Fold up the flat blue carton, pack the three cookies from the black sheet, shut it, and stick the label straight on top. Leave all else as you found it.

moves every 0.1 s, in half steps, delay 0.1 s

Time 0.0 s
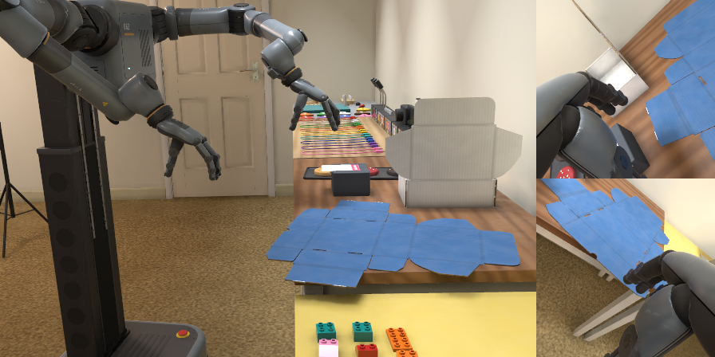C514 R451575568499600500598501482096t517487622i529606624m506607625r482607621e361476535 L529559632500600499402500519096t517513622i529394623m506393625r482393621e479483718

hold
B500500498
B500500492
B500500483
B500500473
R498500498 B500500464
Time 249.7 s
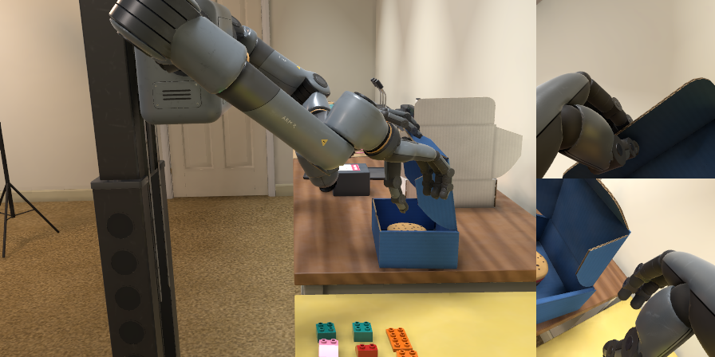C514 R563571487523597511587475543049t516514623i526579624m506580625r484580621e464491432 L575554542596525487475597504000t516461623i524447624m506447624r487447621e527537633

L494546499t502489496i499507497m500505498r500503499
L492538500t500499499i500499500m500500501r500499500
L490530500500500502500t500499499m500499500r500498501
L490528500t500499499i500498500m500499500r500497500
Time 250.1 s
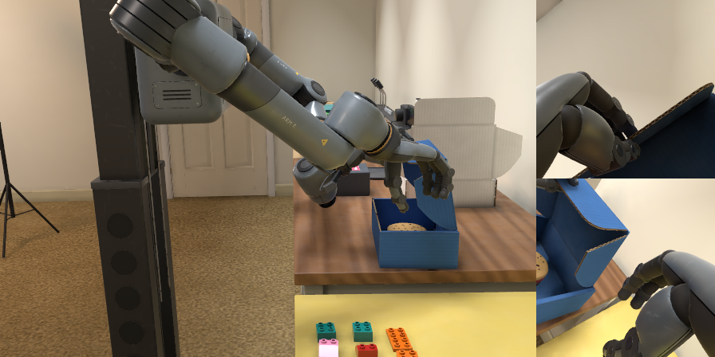C514 R563571487523597511587474543049t516514623i526579624m506580625r484580621e464491432 L572561542596523487477597503003t516464623i524445625m506445625r487446622e524541631

L494526501i500500499r500499500
L500526500t500499499i500500499m500501499r500499500
L506526499t500504500i500496500m500496499r500497499e500504492
L509528498t501509500i501491500m500491499r499489499
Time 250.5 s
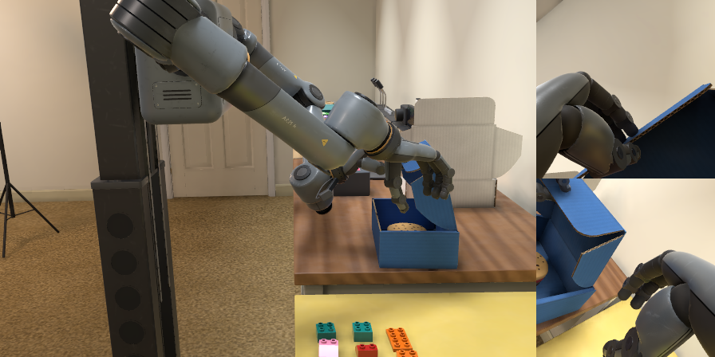C514 R563571487523597511587474543049t516514623i526579624m506580625r484580621e464491432 L571566542596523487477597503011t516467623i525441625m506439626r487443622e523543630

L513526498t501506500i501494500m500496498
L515526499t501508500i501491499m500494498r499488499
L515526499t500503501m500499498r500495500
L515524499t500504501i501493499m500498498r500496500
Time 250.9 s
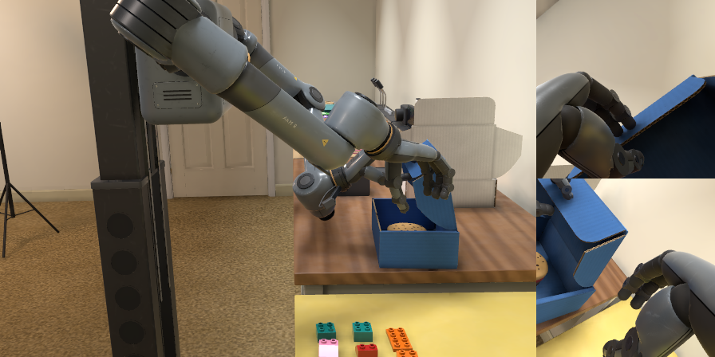C514 R563571487523597511587475543049t516514623i526579624m506580625r484580621e464491432 L574570541596523487477597503031t517475623i526429624m506426625r485430621e523544629

L516522499t500503500i500495499m500500498r500498500
L521520498
R504496503t500499500i500501500m500501500 L508510500i500501501m500504499
R505490507 L483494505501498504500i500503501m500505499
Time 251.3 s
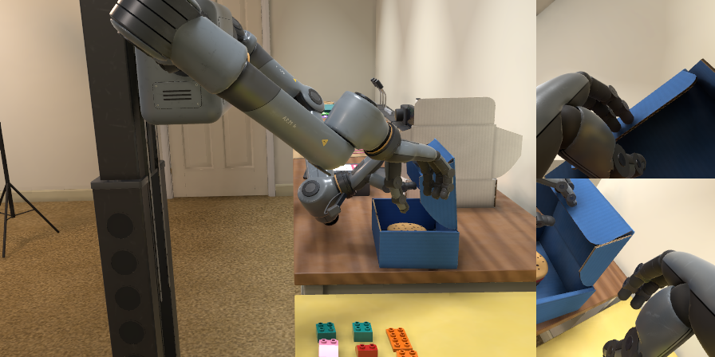C514 R563571488523597511587474543049t516514623i526579624m506580625r484580621e464491432 L576573541596524487476597503037t517478624i526425624m506423623r485428621e522545627

R506480511502498498500t500498500i500502500m500502500r500502500 L464478507500498508500t500496500i500500501m500499501
R507468518 L458464508502500513500t500492499i500501500m500499501e505486527
R508460522500498498500t501497500i500503500m500502500r500503500 L463450511504500521500t500494499e509476536
R512456523500498498500m500502500 L473434515504502529500t500501500i500501500r500498500e509468549
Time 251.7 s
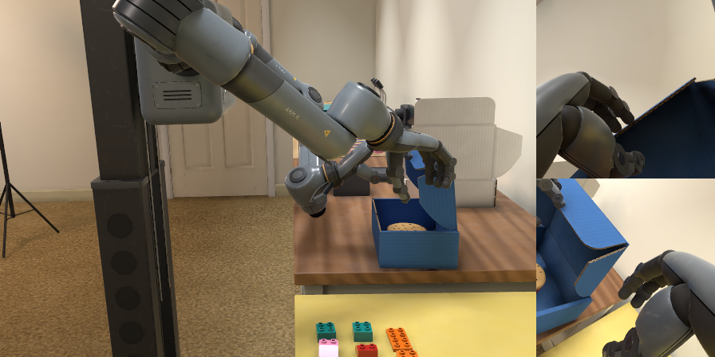C514 R565565491524596512586473544053t516512623i527581624m506582624r484582621e465487432 L567566543593534487467594505031t517472623i526425625m506424624r485428621e523542633

R511454525500498498500t500497500i500503500m500503500r500503500 L479422522505506536500t500510501i500498500m500499500r500495500e508458561
R511452525501498496500 L488412530507510538500t500512501r500495500e508444573
R513456525501498496500t500497500i500503500m500503500r500503500 L495412536509514538500i500497500m500498500r500495500e503432578
R515460525500496498500 L501420537509518536500t500507500i500496500m500497500r500496500e496420579
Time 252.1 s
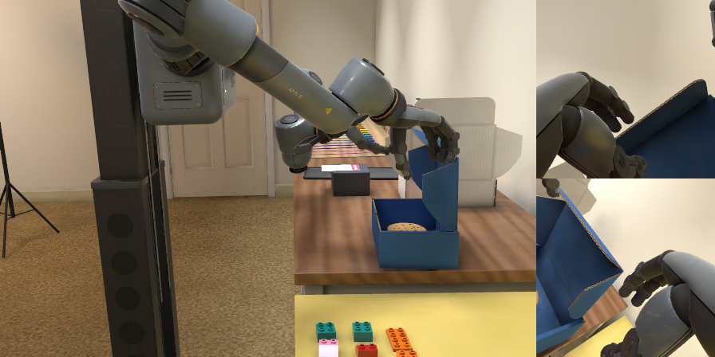C514 R568555496526596514585471544059t517509623i527584624m506585624r484585621e466483433 L564549549579559483443581513043t517482624i526423625m506423624r485423621e524531649

R519468526500494500500t500497500i500503500m500503500r500503500 L514440531511522535500m500497500r500496500
R525474527500494502500 L535466527514528531500t500505500i500495500m500495500r500495500
R531482529500492502500t500497500i500503500m500503500r500503500 L552490525515532529500t500504500
R537490528499492504500e546504505 L565506523515534529500t500505500i500495500m500495500r500495500
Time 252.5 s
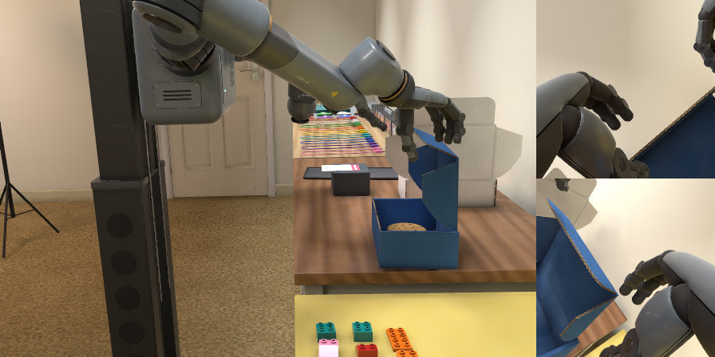C514 R572549501525596515583471548064t517507623i527587624m506587624r484587621e470483433 L568542554561576477431565531052t517487624i527419625m506418624r484418621e522516661

R541496529499490504500t500497500i500503500m500503500r500503500 L571514522516536530500t500504500
R543500529499488504500 L573516523517536528500t500505500i500495500m500495500r500495500
R543504529499490506500t500497500i500503500m500503500r500503500 L575514523517536528500t500504500
R540502526499490504500 L573516523516538530500t500506500i500495500m500495500r500495500e521406478
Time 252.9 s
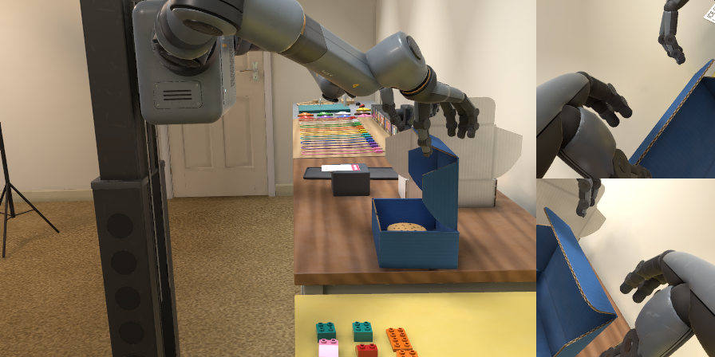C514 R582549508520597516580474555070t517504623i528590624m506591624r483591621e484485436 L583545559534591475432542560064t517493624i527413625m506413624r484412621e518495668

R533502521499492504500t500497500m500502500r500502500 L565512519515534527500i500496500m500496500
R524502513500494502500t500498500i500501500 L553508513512528523500t500505500i500496500m500496500r500496500
R515500509500496502500 L541506510509520516500i500497500
L527498509505510507500
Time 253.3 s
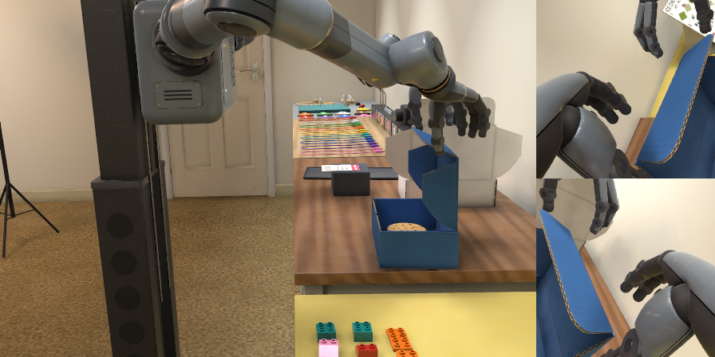C514 R588549512517597517577476559074t516501623i528592624m506592624r483592621e492485439 L594548562513597478442525577074t517499624i528408625m506408624r483408621e525473657

L511494506
hold
hold
hold
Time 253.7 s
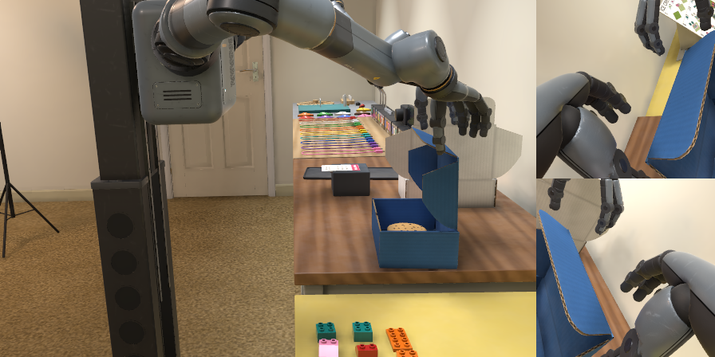C514 R588549512517597517577477559075t516501623i528592624m506592624r483592621e492485439 L596547563512597479442524578075t517500624i528408625m506408624r483408621e525469655

hold
R500500498
hold
hold
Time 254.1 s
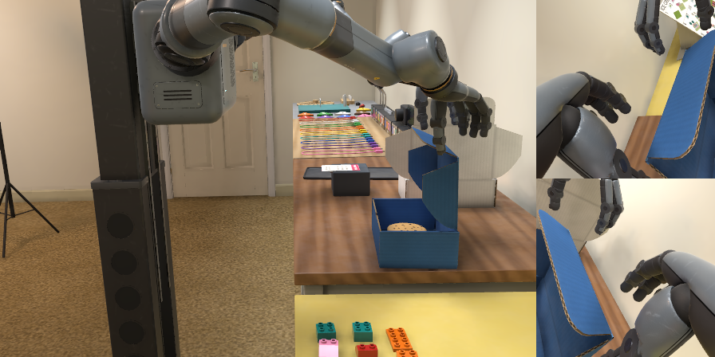C514 R588549512517597517577477559075t516501623i528592624m506592624r483592621e492485439 L596547563512597479442524578075t517500624i528408625m506408624r483408621e525469655

hold
R500522500500500498500 L498524500
R500546500500498498500 L496548499498502500500
R500564498502498498500 L496566501
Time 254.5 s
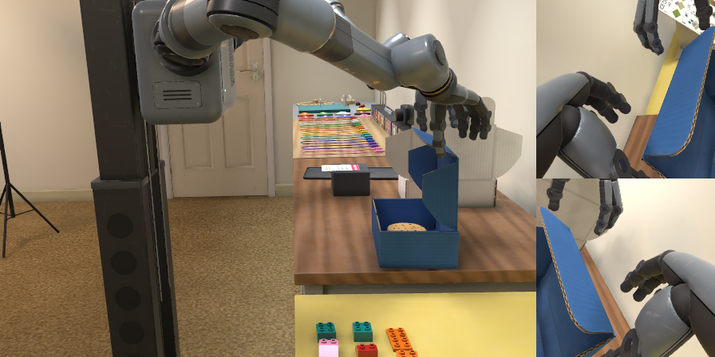C514 R588553512517597517577476559075t516501623i528592624m506592624r483593621e492486439 L595551563512597479442524578075t517500624i528408625m506408624r483408621e526471655

R502566498503498496500t500501500i500499500m500499500r500499500 L496568501496500497500t500499500i500501500
R498556502503500496500 L494558501496498497500t500497500i500502500m500501500
R496538501503504496500t500504500i500497500m500497500r500497500 L494540501496496497500t500499500m500502500r500503500
R496522501502508498500t500504500i500497500m500499500 L493520496496492497500t500499500i500501500m500501500
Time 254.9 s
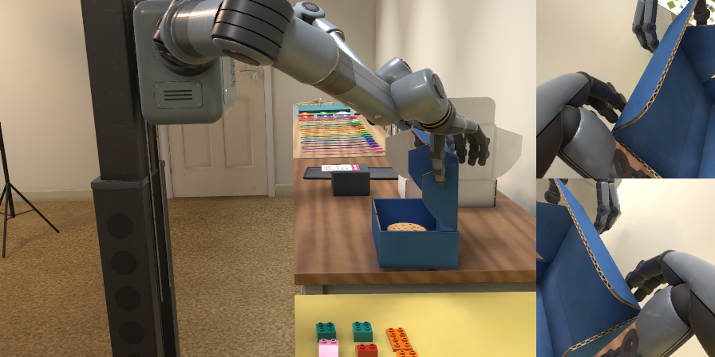C514 R588565512519596519576474560073t517502623i528591624m506592624r483592621e493495439 L595564563513596477442526577073t517498624i528409625m506408624r483408621e527488660

R496510501502512498500t500509501i500494501m500498500r500495500 L493510496496488497500t500494500i500503500m500503500r500505500
R495502503505514497500t500503500i500497500m500496500 L493504496496486497500t500496500i500504500m500504500
R495500503505514497500t500504500i500497500m500498500r500495500 L493502496496486497500t500496500i500505500m500505500r500505500
R495498503503514496500t500499500m500498500r500498500 L493500495496486497500t500496500i500505500m500505500
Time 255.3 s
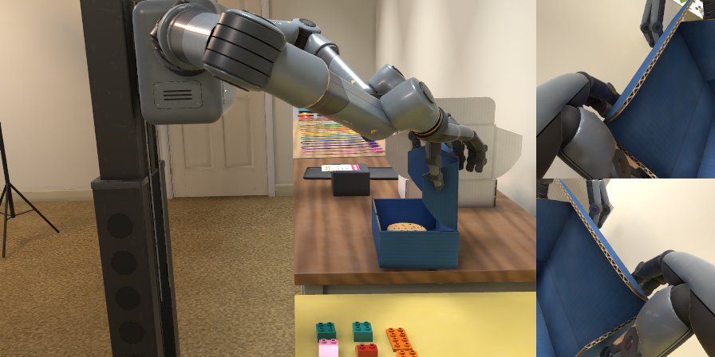C514 R587567513522596519580471552063t517508624i527586625m506588624r484587621e490503438 L594566562517596476436529571066t516495624i527412625m506412624r484413621e524499663

R495498503503514496500t500504500i500495500m500495500r500495500 L493500495496484497500i500505500m500505500r500505500
R493500503503512496500t500504500 L491500496496486499500t501501500i500505500m500505500r500504500
R489502502505510495500t500499500i499495500m500495500r500495500 L490500498495488497500t501498500i500501500m500499500r500504500
R479508502510502490500m500495500 L480508500489498492500t501494500i500502500m500499500
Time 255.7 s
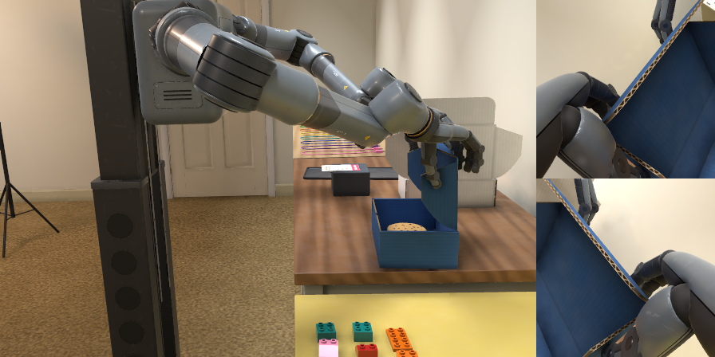C514 R586567513527594519584467543055t516510624i527581625m506583625r484581621e485511437 L592566561521594475429533562059t516493624i527418625m506417624r484418621e521508665

R467516504513490484500t501504500m500499500r500496500 L465516503484508487500t501492500m500499500
R459524502516482481500t501511500i500496500m500499500 L458522508481516484500t501490500i500503500m500502500
R455530499516478481500t501515499i500494500m500499500 L454528507481520482500t501495500i500501500m500501500
R459536500516474483500t500510499i499493500 L456536505484522478500t501493500i500503500m500502500
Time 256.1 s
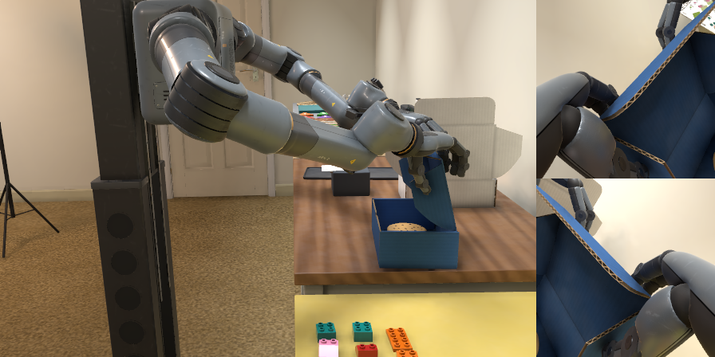C514 R579571514535589531576454546050t517515624i527581625m506581625r485578621e477519437 L585569562528589463437546563051t517486624i527419625m506417624r484420621e512518669

R464540499515472485500t500509498i499488498m500495499r500496500 L460540504488522477500i500504500
R469542500515470489500t500506499i499488498m500494499r501493500 L464544505493520476500t500490499i499510499m500507500r500503500
R475540501509470494500t500503500i499493499m500496500r500496500 L471540504496518479500t500491498i499511498m500508499r501508500
R484530501498472502500t500499501i500501501m500502501r500501500 L479530504507518487500t500491498i499510499m500508499r501509500
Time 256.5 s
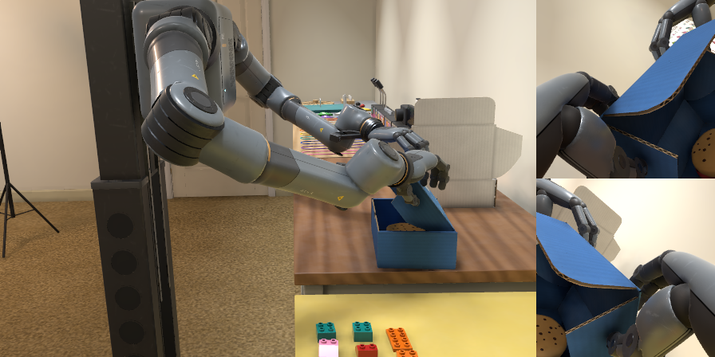C514 R571579515534581548559442556033t517523623i526571624m506575624r485572621e469527438 L577577563537579451458561567039t517479623i526424624m506423624r485423621e493540669

R490520500486478507500i500504501r500504500 L487520502519518496500t500495500i500505500m500503500r500505500
R494510501477482514500t500498500i500505501m500504500r500504500 L495512503528516504500t500501501i500499501m500498501r500497500
R496506499475484515500t500498500i500504500m500503500r500504500 L497510505529514508500t500503501i500496500m500495501r499493500
R499502496482492509500t500498500i500503500 L500504508519508506500t500504500i500496500m500495500r499493500
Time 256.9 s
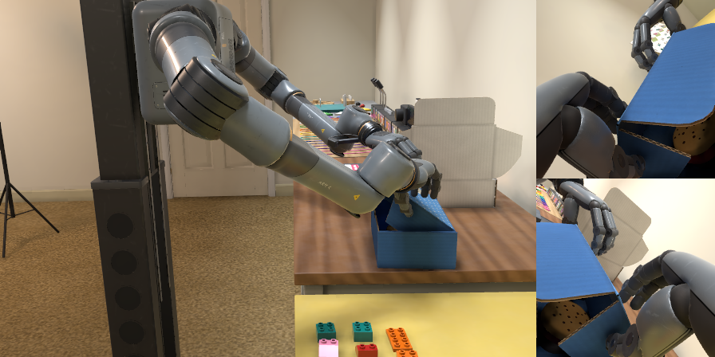C514 R569582515521589540554455571040t516521623i526576625m506580625r485577621e480514436 L575580564531587461467548581039t516479624i526423625m506424625r485424621e504526672

Rt500496500m500499500 Lm500498500r500497500
Rt500496500i500501500
hold
hold
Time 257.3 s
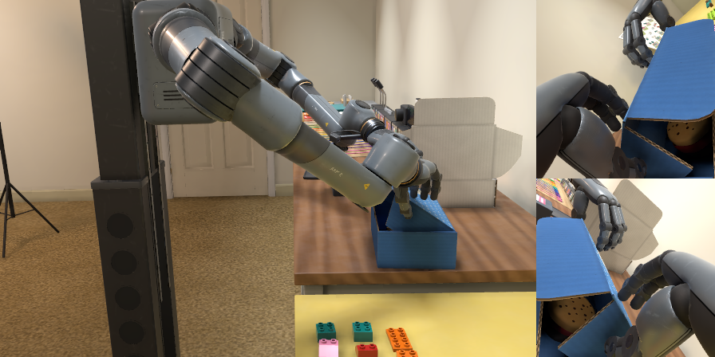C514 R568582514520591538554458573045t516517623i526578625m506579625r485579621e481512436 L575581565530588464467545583044t516482623i526421625m506422625r485421621e506522672

hold
hold
R500500502
hold
Li500502500
